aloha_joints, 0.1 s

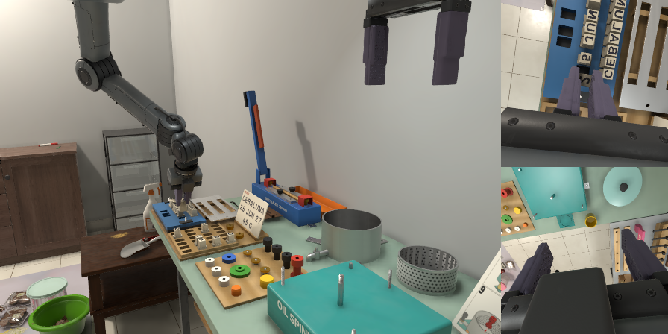R joints -27 118 4 127 -55 5 137, 339 -412 460, 0 0 -100, 0 -100 0, 94. L joints -5 39 -50 91 -15 -81 -23, 236 334 98, 0 50 -87, 100 0 0, 16. Torso joints 733. Base. Camera -26 -740 455, 41 88 -23, 90 -43 -2
[-0.085, 0.673, -0.867, 1.588, -0.260, -1.421, -0.398, 0.17, -0.473, 2.061, 0.067, 2.218, -0.956, 0.094, 2.383, 1.00, 0.733, 0.000, 0.000, 0.000]

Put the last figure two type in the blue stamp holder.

[-0.066, 0.677, -0.891, 1.526, -0.249, -1.364, -0.397, 0.11, -0.473, 2.062, 0.068, 2.218, -0.957, 0.093, 2.383, 1.00, 0.733, 0.000, 0.000, 0.000]
